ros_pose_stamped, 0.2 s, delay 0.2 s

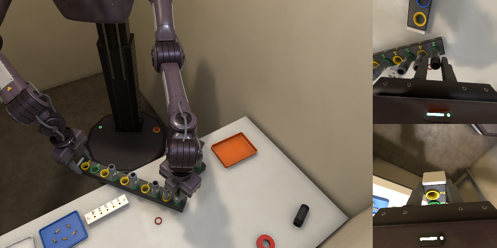R 550 -1 31, 8 23 -97, -94 34 0, 45. L 671 324 102, 0 -1 -100, 62 78 0, 26. Camera 1006 301 820, -64 5 -77, -1 100 7
right_pose: {position: {x: 0.5499, y: -0.0011, z: 0.0306}, orientation: {x: -0.572, y: 0.811, z: 0.070, w: 0.098}}
right_gripper: {position: 0.0449}
left_pose: {position: {x: 0.6711, y: 0.3237, z: 0.1018}, orientation: {x: 0.331, y: 0.944, z: -0.002, w: 0.001}}
left_gripper: {position: 0.0261}

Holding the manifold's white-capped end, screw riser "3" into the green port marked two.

right_pose: {position: {x: 0.5500, y: -0.0012, z: 0.0307}, orientation: {x: -0.571, y: 0.812, z: 0.072, w: 0.098}}
right_gripper: {position: 0.0347}
left_pose: {position: {x: 0.6714, y: 0.3230, z: 0.1020}, orientation: {x: -0.141, y: 0.990, z: -0.001, w: -0.001}}
